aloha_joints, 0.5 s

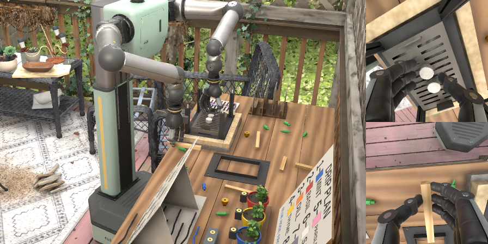R joints 98 55 -119 118 -68 -6 46, 436 -289 78, 0 0 -100, -24 97 0, 11, tips 0 -15 144, 23 13 146, 0 14 146, -23 14 146. L joints 97 12 -111 103 -69 2 -15, 458 15 102, 0 0 -100, 96 -27 0, 38, tips 0 29 145, 23 -27 147, 0 -27 146, -23 -27 146. Torso joints 767. Base. Camera 1340 -1790 1113, -44 76 -47, 86 51 2
[1.696, 0.208, -1.943, 1.796, -1.207, 0.042, -0.270, 0.30, 0.000, 0.029, 0.145, 0.023, -0.027, 0.147, 0.000, -0.027, 0.146, -0.023, -0.027, 0.146, 1.718, 0.966, -2.083, 2.053, -1.183, -0.106, 0.803, 0.09, 0.000, -0.015, 0.144, 0.023, 0.013, 0.146, 0.000, 0.014, 0.146, -0.023, 0.014, 0.146, 0.767, 0.000, 0.000, 0.000]

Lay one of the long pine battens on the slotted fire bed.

[1.944, 0.367, -1.986, 2.041, -1.172, 0.183, -0.675, 0.23, 0.000, 0.024, 0.144, 0.023, -0.023, 0.147, 0.000, -0.023, 0.146, -0.023, -0.023, 0.146, 2.073, 0.949, -2.106, 2.178, -1.317, 0.159, 0.854, 0.00, 0.000, -0.003, 0.139, 0.023, 0.006, 0.143, 0.000, 0.009, 0.144, -0.023, 0.005, 0.143, 0.767, 0.000, 0.000, 0.000]
